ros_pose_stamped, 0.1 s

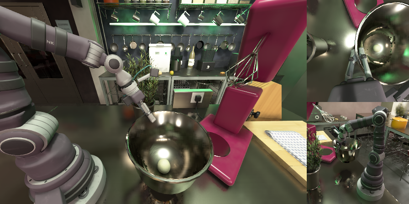R 251 -83 194, 33 -33 -89, -24 -94 25, 7. Camera 65 -278 411, 62 60 -51, 69 -72 0
pose: {position: {x: 0.2512, y: -0.0834, z: 0.1941}, orientation: {x: 0.966, y: -0.097, z: 0.187, w: 0.150}}
gripper: {position: 0.0070}

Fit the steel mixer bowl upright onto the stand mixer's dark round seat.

pose: {position: {x: 0.2750, y: -0.0980, z: 0.1941}, orientation: {x: 0.969, y: -0.044, z: 0.192, w: 0.149}}
gripper: {position: 0.0005}
